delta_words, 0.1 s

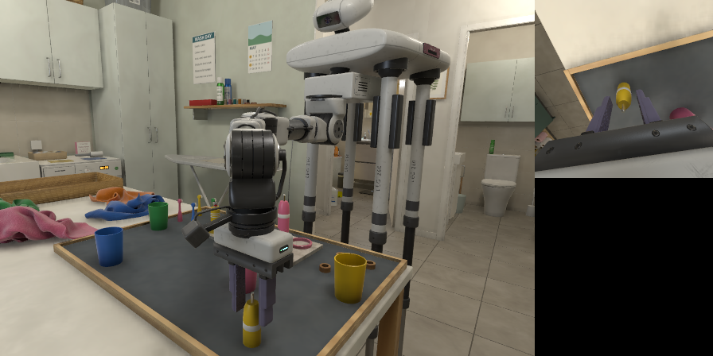R -19 266 412, 1 100 0, -77 1 64, 43. Base. Camera 333, 0 17 98, 100 -2 0

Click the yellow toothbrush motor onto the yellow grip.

R down 24 tipaway 0 B500500500
